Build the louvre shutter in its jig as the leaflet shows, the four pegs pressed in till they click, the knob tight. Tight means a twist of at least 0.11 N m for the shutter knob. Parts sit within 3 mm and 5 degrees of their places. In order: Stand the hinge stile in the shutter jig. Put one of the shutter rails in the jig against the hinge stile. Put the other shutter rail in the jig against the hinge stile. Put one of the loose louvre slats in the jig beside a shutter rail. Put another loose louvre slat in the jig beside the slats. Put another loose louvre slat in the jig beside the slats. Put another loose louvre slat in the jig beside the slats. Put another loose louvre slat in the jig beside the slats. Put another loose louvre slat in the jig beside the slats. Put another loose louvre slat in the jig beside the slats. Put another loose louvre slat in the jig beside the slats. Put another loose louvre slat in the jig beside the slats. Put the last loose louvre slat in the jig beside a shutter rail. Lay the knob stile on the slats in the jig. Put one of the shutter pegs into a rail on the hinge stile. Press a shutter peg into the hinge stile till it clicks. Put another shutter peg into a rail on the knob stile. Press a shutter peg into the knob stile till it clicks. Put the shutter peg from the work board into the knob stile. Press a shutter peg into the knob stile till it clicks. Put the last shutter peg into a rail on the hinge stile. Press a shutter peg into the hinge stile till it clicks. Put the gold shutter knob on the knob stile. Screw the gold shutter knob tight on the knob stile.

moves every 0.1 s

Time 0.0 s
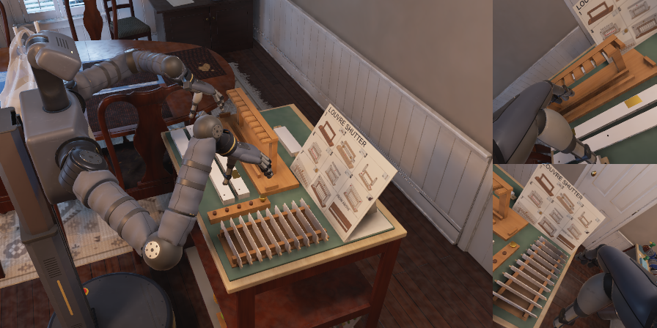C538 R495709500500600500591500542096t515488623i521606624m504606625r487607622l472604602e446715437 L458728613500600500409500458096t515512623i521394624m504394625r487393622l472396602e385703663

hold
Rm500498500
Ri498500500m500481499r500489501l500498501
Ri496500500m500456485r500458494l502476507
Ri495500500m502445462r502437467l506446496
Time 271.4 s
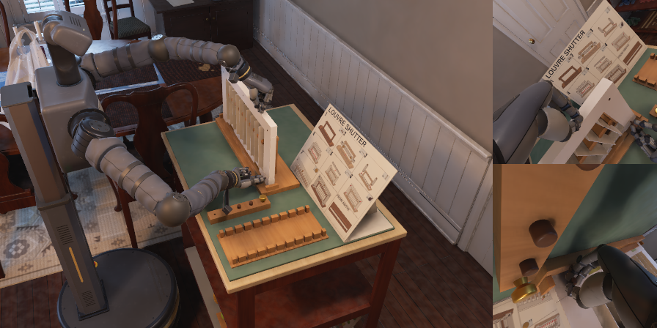C538 R506780578592514536464564568002t516539623i524556624m505557624r490543556l478542551e447722479 L507716596502600500400502500000t511458623i519452625m507456566r490458558l478460553e419682645

Lt506489496i501511495l500499499
Lt505490497i500510496
Lt506492498l501500500
Rt500516494m501494498 Lt506490497i500510495m500500501l501500501
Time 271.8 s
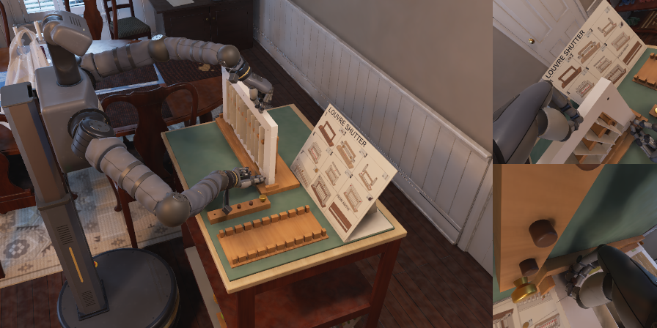C538 R506780578592514536464564568002t516539623i524556624m505557624r490543556l478542551e447722479 L507716596501600500400501501000t509456622i518454624m507456565r490458558l478459552e419682645

Rt500508497i498495498m500497499 Lt507492498i501508497
Rt501500500i500499500m500499500 Lt507493498i501506497
Rt500499500i500501500m499501500 Lt508482493i503516492m500500499
Rt500498500i500503500m500503500 Lt508485495i502513494r500499499l500500499
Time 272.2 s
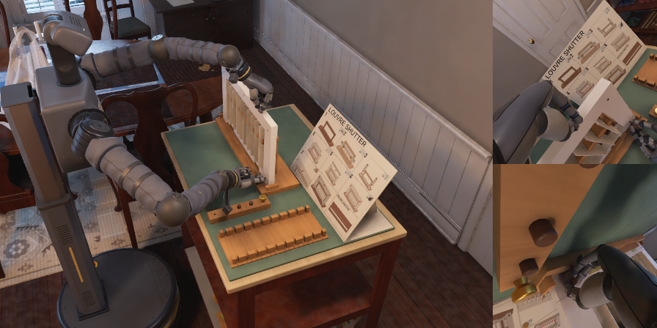C538 R507780578592514536464564568005t516536623i525557625m505557624r490543556l478542551e447722480 L507716596502600499400502501000t508457622i518454624m507456566r490458559l479459553e419682645

Rt500497500i500504500m500504500 Lt508482493i503516492m500499498r500499498
Rt499494500i500506500m500506500r500499502l500499501 Lt508486495i502514494m500499498l500500498
Rt499494501i500507501m501505501r500500504l501498505 Lt506494499i500506498m499500500l501500500
Rt499495501i500508501m501504501r500499504l500499503 Lm500501502r500501501l500500501
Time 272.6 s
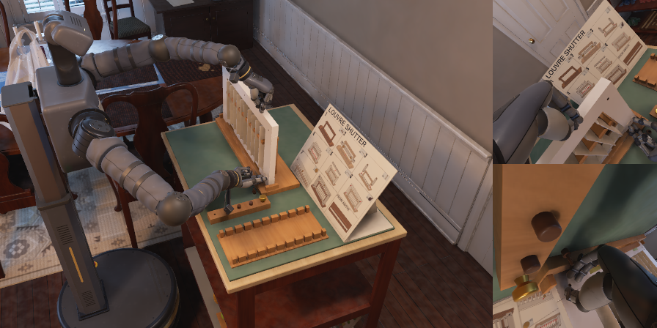C538 R508780578592514536464564568015t516531624i524561624m505563624r490542558l478541553e447722480 L507716596502600499400502500000t509455622i518454624m506455564r490457557l478459552e419682645

Ri500508501r501497504l501497504 Lr500501502
Rt500498500i500508501r500497504l501498503 Lt507498500i500502499m500500503r500501503l500501502
R499504501r500499505 Lt507500501i499500500m500500503r500501503l501501503
R494503499t500499500i500507501l500500502 Lt507493498i501507497
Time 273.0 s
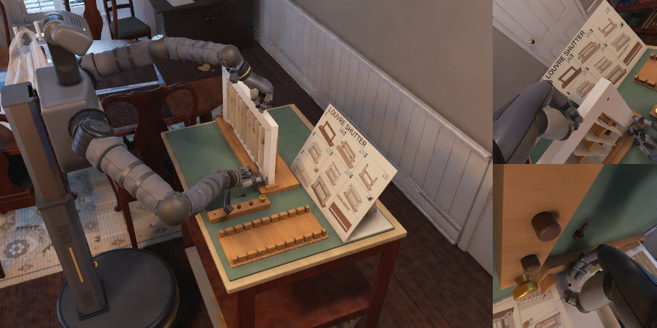C538 R507779578592514536464564568021t515528624i523565625m506565625r490540563l479538557e447722480 L507716596502600499400502501000t508456623i518454624m506456567r490459560l478460554e419682645

R491503497i501506501m500501500r500500502 Lt509482493i503517492m500500499r500500499l500500499
R491501496i501505501r500500501l500500501 Lt507496499i500503499l500499499
R495497496l500501501 Lt507499500i499500500m500501500r500499500
R501492495i500498500 Lt507498500i500501500m500501502r500500502l501500502
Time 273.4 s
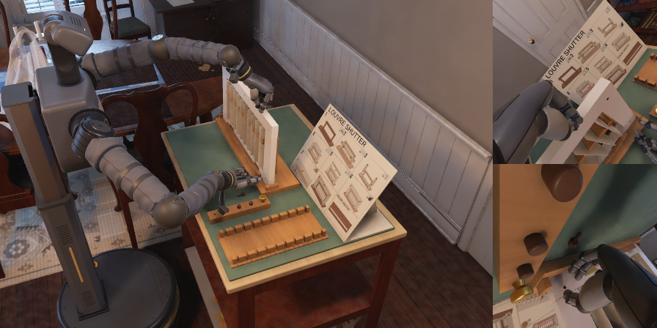C538 R503779576592514536464564568025t515528624i524571626m506566625r490540566l479539559e445721477 L507716596502600500400502501000t508457622i518455624m506456567r490459560l478459554e419682645

R506491497i500496499 Lt508493498i501505498m500500502
R509494500i500495499 Lt508492498m500499500r500501500l500501500
R510499502 Lr500500499l500500499
R510501503i500499500
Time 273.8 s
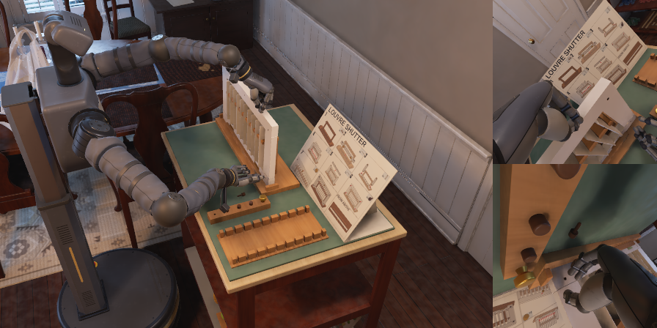C538 R505775575592514536464564568023t515528624i524566625m506566625r490540566l478539559e445718476 L507716596502600499400502501000t509457623i518455624m506456568r490459561l479460555e419682645

R510502504
R510502504
R508502503
hold
